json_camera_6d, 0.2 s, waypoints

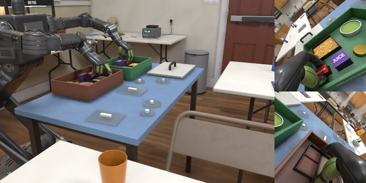R -184 -71 1292, 5 95 31, 90 9 -43, 88, tips 14 -4 125, 23 99 126, 6 98 126, -10 43 56, -22 42 51. L -78 -201 1647, 0 94 33, -91 -13 39, 20, tips 15 -29 124, 24 -64 125, 7 -65 125, -10 -43 56, -22 -42 51. Base. Camera 417, -1 -94 -34
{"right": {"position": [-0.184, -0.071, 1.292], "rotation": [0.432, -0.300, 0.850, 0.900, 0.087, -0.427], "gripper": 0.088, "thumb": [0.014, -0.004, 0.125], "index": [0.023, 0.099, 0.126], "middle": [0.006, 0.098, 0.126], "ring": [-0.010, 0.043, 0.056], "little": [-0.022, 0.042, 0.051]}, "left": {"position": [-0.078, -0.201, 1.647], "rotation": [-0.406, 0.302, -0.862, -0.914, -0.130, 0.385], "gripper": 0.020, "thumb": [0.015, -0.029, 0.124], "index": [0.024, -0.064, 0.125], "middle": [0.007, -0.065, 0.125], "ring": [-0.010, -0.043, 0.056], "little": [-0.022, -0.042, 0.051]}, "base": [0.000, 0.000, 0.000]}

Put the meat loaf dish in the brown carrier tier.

{"right": {"position": [-0.184, -0.071, 1.292], "rotation": [0.431, -0.299, 0.851, 0.901, 0.087, -0.426], "gripper": 0.074, "thumb": [0.015, 0.004, 0.126], "index": [0.023, 0.095, 0.127], "middle": [0.006, 0.092, 0.126], "ring": [-0.011, 0.043, 0.055], "little": [-0.021, 0.041, 0.051]}, "left": {"position": [-0.078, -0.201, 1.647], "rotation": [-0.406, 0.302, -0.863, -0.914, -0.129, 0.385], "gripper": 0.006, "thumb": [0.016, -0.038, 0.122], "index": [0.024, -0.060, 0.124], "middle": [0.007, -0.060, 0.124], "ring": [-0.010, -0.043, 0.056], "little": [-0.022, -0.041, 0.051]}, "base": [0.000, 0.000, 0.000]}
